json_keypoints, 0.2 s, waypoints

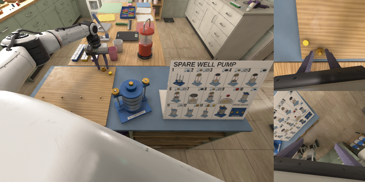R 361 -399 1201, 0 0 -100, -48 -88 0, 128. L 569 466 856, 0 -1 -100, -50 86 -1, 48. Base. Head 23 54. Camera 137 28 1364, 54 23 -81, 39 -92 0
{"right": {"points": [361.5, -399.4, 1320.9, 396.6, -334.4, 1200.8, 325.9, -464.4, 1200.9]}, "left": {"points": [568.7, 467.4, 976.4, 551.5, 495.7, 856.2, 585.6, 437.0, 856.7]}, "base": [0.0, 0.0, 0.000], "head": [0.398, 0.950]}

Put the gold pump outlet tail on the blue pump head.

{"right": {"points": [361.4, -399.5, 1320.8, 396.5, -334.5, 1200.8, 325.8, -464.5, 1200.8]}, "left": {"points": [568.3, 467.3, 964.9, 551.3, 495.8, 844.7, 585.5, 437.2, 845.1]}, "head": [0.397, 0.948]}
